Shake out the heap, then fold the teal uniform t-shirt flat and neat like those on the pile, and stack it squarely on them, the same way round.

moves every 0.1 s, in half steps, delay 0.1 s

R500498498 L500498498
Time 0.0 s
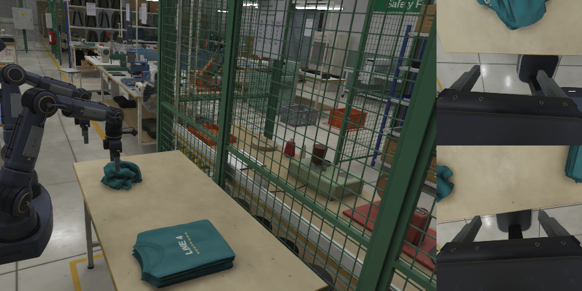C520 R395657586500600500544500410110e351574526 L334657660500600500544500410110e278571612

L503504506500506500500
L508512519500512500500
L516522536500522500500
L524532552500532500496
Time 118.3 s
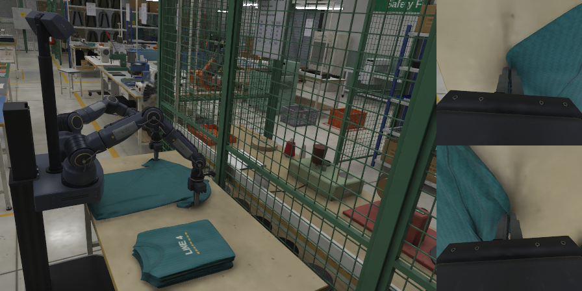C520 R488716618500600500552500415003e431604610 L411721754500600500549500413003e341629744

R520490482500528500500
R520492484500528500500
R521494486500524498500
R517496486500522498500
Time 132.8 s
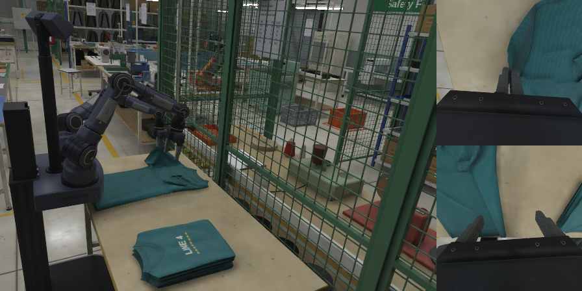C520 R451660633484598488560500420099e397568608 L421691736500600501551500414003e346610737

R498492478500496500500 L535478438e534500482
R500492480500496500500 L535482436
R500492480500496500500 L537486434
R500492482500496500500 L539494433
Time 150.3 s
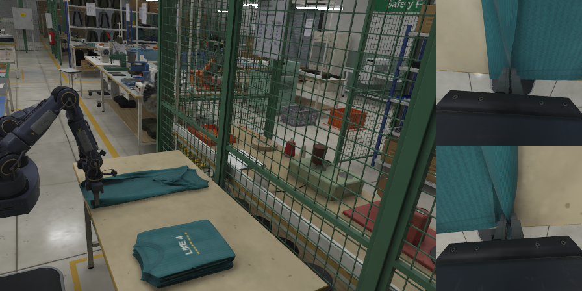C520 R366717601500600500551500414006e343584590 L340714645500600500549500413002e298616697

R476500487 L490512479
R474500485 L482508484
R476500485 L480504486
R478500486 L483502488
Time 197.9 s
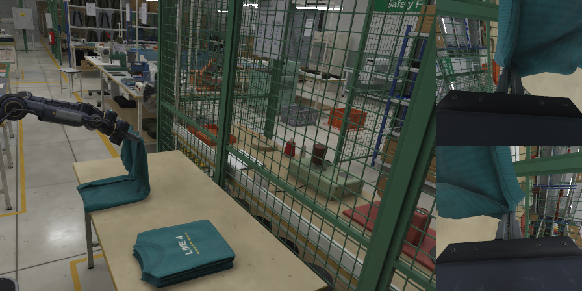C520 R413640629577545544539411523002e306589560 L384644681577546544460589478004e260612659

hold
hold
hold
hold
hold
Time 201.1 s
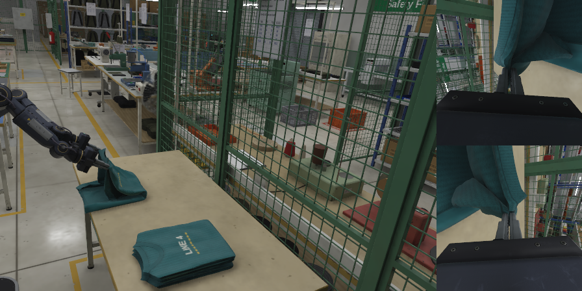C520 R377674612576549543543413524002e281586578 L349676665576549543458587476004e243614674

R463544478e491524523 L466540480e495528511
R463542478502500498500e489530527 L467540477502498498500
R465544474e491532527 L467540477
R467542473502500496500 L469540475502500498500
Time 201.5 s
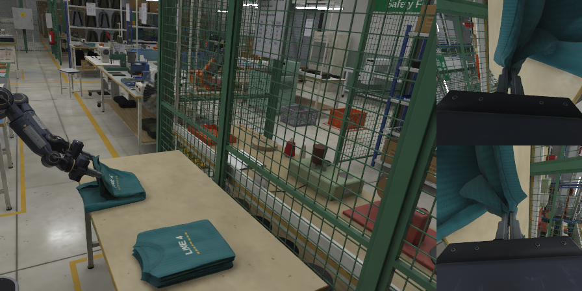C520 R369684607576549543542413524002e278592583 L342686661576548544459588476004e242621676

R469542473504500496500 L471542473502500496500
R469544473 L471542473502500496500
R473540475502500498500 L475538475504500498500e530488481
R475538477502500496500 L477538474e569420436
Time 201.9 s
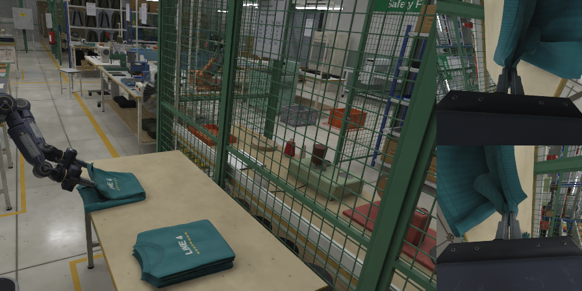C520 R363693602577546544540411523002e277600588 L336695655577546544461589477004e245625675

R477536476502500496500 L479534476502500498500e597388391
R477536478502500496500 L478530480502500498500e600404366
R479534478504500498500 L478526486502498496500e586444372
R479536478504500496500 L480530486502496496500e570480392
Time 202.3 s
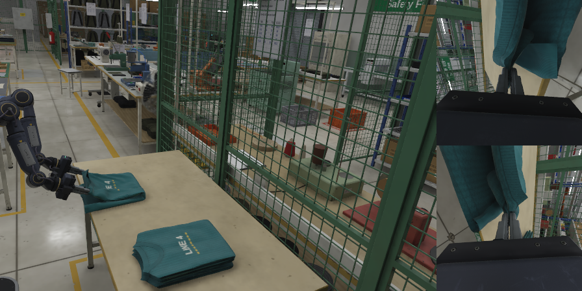C520 R358701598578543544538410521002e277609592 L332702651579543544463590479004e264606650

R479536478 L480532484504496498500e554510422
R482530482502500496500 L482526484504498498500e533520456
R489522487 L487520487e519520476
R493512493 Le511512487
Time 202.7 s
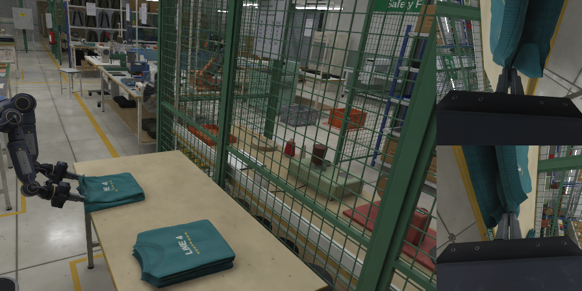C520 R354708594579541545536409520002e278617595 L328708648579541545465591480004e272609638

L498502496
hold
L498500498
hold
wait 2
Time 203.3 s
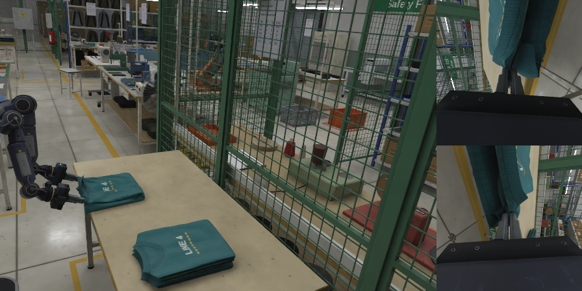C520 R354709594579541545536409520002e278618595 L328709648579541545464591480004e273609637

hold
R495500494502500498500 L494504497502500496500e509508489
R491502491504500496500 L489510493e517514472
R491504489 L487510491504500496500e517516472
R491504489502500496500 L487510491504500496500e514518480
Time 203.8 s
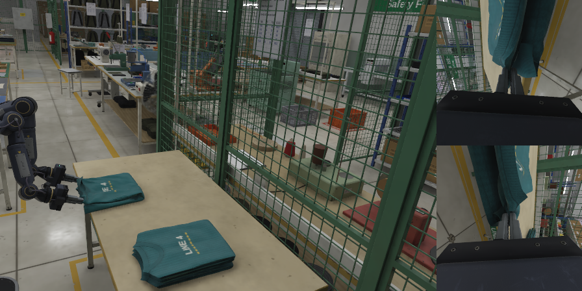C520 R353710593580539546534408519002e278620595 L326711646580539546466592480004e275611633

R491502489504500496500 L487510493504500496500e513522487
R491502491504500496500 L489510493504500496500e513520487
L494506497e507514493
R498500496500500498500 L496502498e504506496
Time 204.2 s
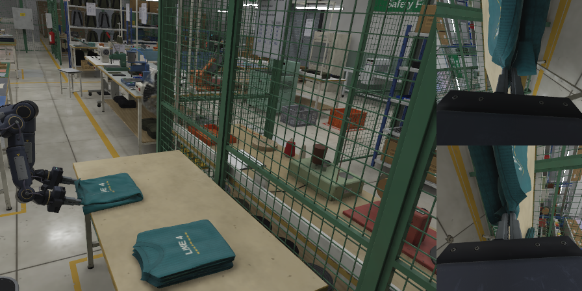C520 R352710591581536546532407517002e278623596 L324713645581536546469593482004e278615630

R498498498
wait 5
R498498498500500500525 L500498498500500500523
hold
L498498500
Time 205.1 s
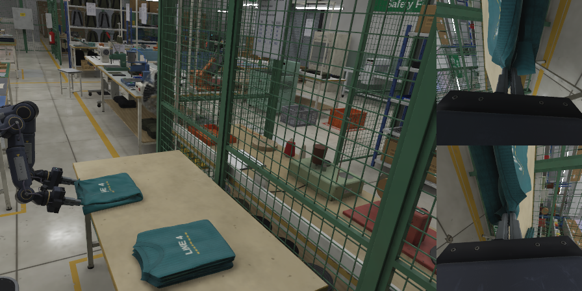C520 R351710591581536546532407518002e278623596 L324713645581536546468593482004e278615630

L498498500
hold
hold
hold
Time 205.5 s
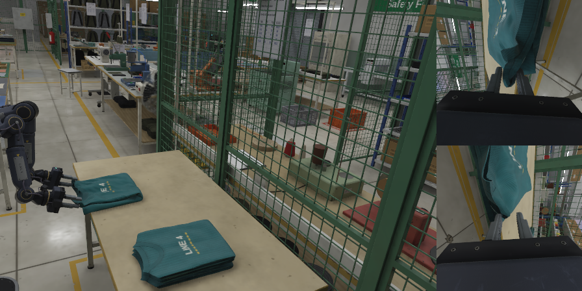C520 R351710591581536546531407518027e278623596 L324713646581536546469593482027e278615630

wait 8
R493498495502500498503 L493498495500500498503
R487498491502500498507 L487498491502500498508
R481500490502500498500 L480498486502500496500
R479500488504500496516 L476496483502500496507
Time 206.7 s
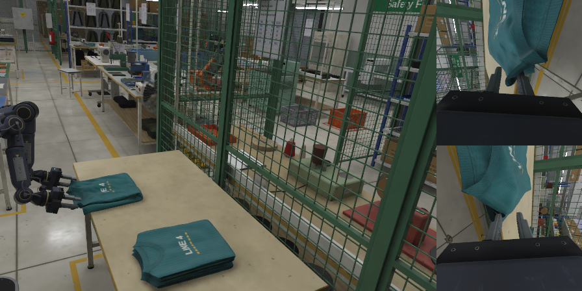C520 R350710590581535546530406517028e277624597 L323713645582535546470594483035e278616630

R476502487503500494500 L474498483504500496500
R478502486503500494518 L478498482505500493516
R479506488503500494500 L478502484503500492500
R481510490505500493518 L480506484503500494514e503534510
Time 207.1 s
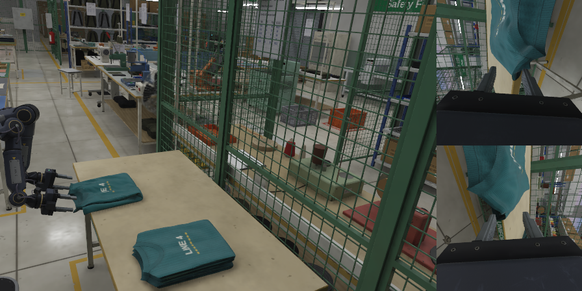C520 R345711587583530547526405515061e275629598 L318713641583530547474595485058e280620628

R483514492505500493500 L482510486505500493500
R485518492503500494507 L485512488503500494507
R487516491501500494500 L489510491504500496500
R491512495502500496500 L491508493502500496500
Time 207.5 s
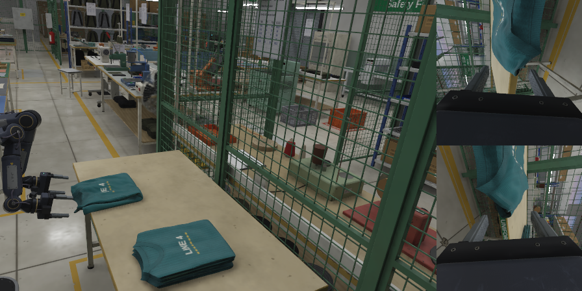C520 R341715586584525548522403512082e274636599 L314715638584525548478597487077e281627628

R496506496
hold
hold
hold
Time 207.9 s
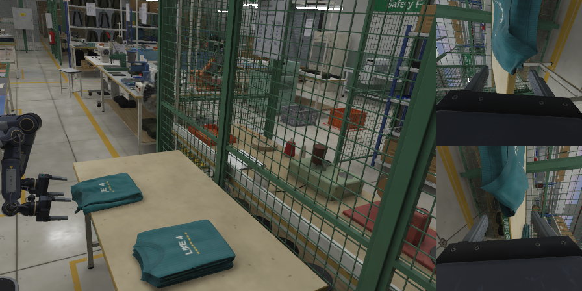C520 R341716585584524548521403512082e274638599 L313716638585524548480597488077e281629628

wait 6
R504500504500500502518 L504502502502500500523
R511502509498500502521 L511506507500500502525
R518506514498500504500 L517510510
R520506518498500504522 L522510514500500502527
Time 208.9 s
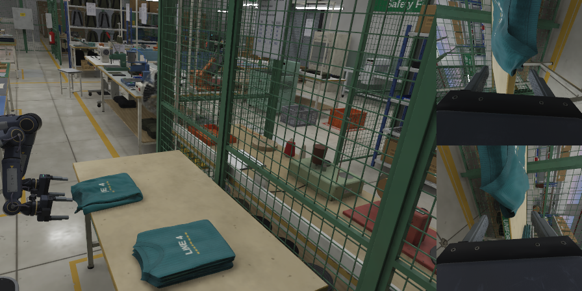C520 R343716587584525548522403512086e275637598 L315717639584525548479597488077e281629628

R522504518498500504500 L524510513500500504500e501496494
R524502519498500504500 L526506513498500504509e501492492
R526500517498500502500 L526504513e500494498
R524500517 L526502515e500498498
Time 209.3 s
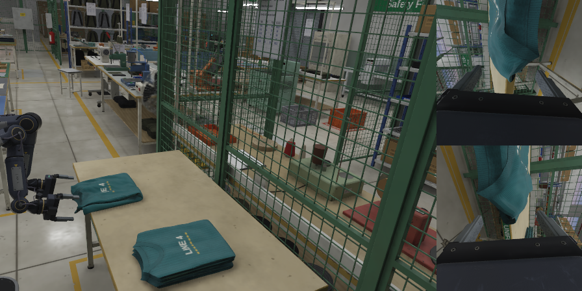C520 R348718591583528548525404514104e277634598 L321720642584527548477596487104e281628628

R524500517 L528502515e500500498
R526498515500500500497 L528500513e500500498
R524498513 L526498513500500500497e500498500
R520498514 L521498512e500498500
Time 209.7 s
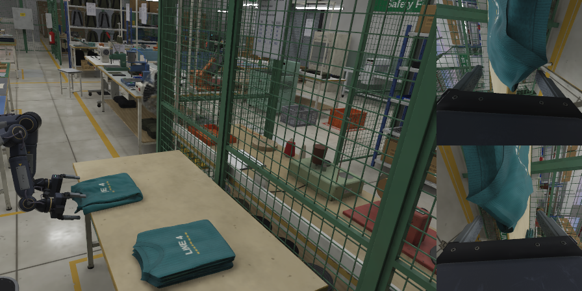C520 R354718595583529548525404514104e279633597 L327720645584527548476596487100e281627627

R515500510 L517500510e500500500
R511500505 L511498507e500500500
R504498502 L506496501e500500500
R500498500 Le500502500
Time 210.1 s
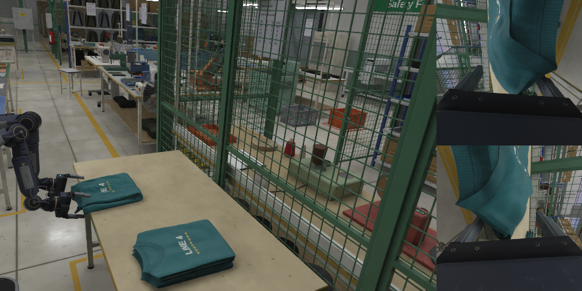C520 R357718597583529548525404514101e281633596 L331720648584527548476596487100e281627627

L498500498
hold
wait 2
L502496500
R498496498 L504494502
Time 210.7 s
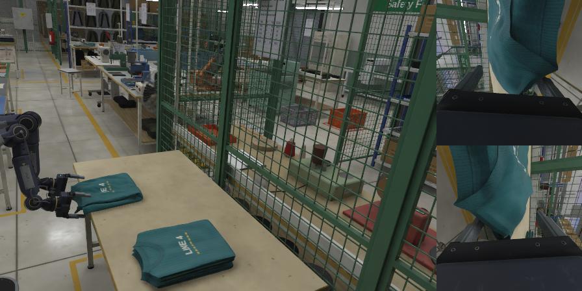C520 R358718597583529548525404514101e280633596 L331721647584527548476596487100e281627627

R498494498500500500495 L506492503500500498495
R498492498 L504492504
R500490498500500500489 L500490502500500500490
R498490498 L498488498
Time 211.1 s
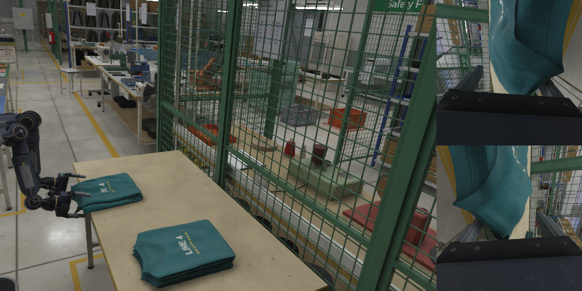C520 R357717597583529548525404514101e280632596 L332719648584526548477596487100e281625628

R498490498500500500484 L500488498500500500485
R498490498 L500488498
R498490498500500498495 L500486500500500498494e500492496
R498490498 L500486500e500492496
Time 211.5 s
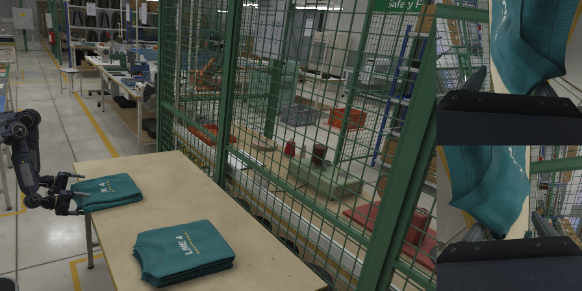C520 R357715597583529548525404514080e280630597 L332717648584527548476596487080e281623627

R500502500500500500500 L500502500500500500500e500504502
hold
R498502498
hold
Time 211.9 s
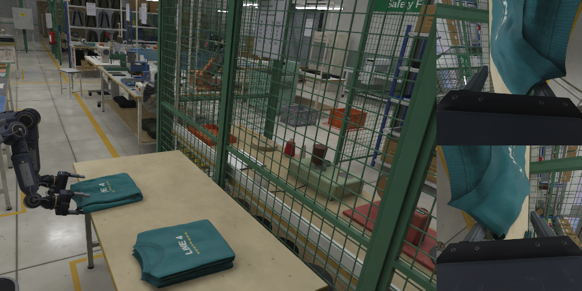C520 R357715597583529547525404514080e280631597 L332717648584528547476596486080e281623627

hold
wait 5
L500496500502500498500
R498496500 L496496498
R498494500500500500497 L494496497502500498497
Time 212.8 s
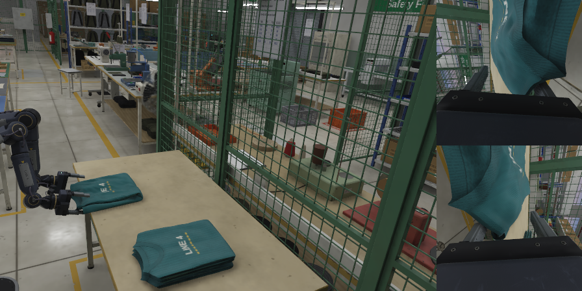C520 R357715597583529547525404514080e280630597 L332717648584527548477596487080e281623627

R498492498 L496496496
R500492498 L496494496
R500492498 L498492498
R498492498 L498492498500500500496
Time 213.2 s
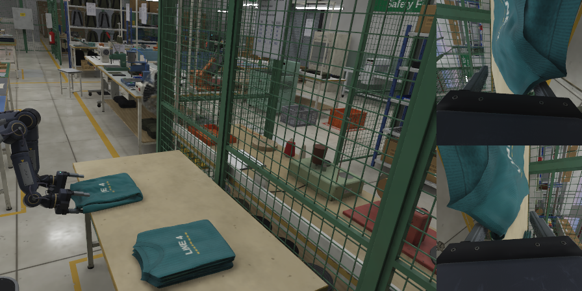C520 R357714597583529547525404514077e279629597 L331716648584526548478597487077e281623627

R498490500 L498490498
R500490500502500500497 L498488498
R500492498 L500488498
R500492498 L500488498500500500497
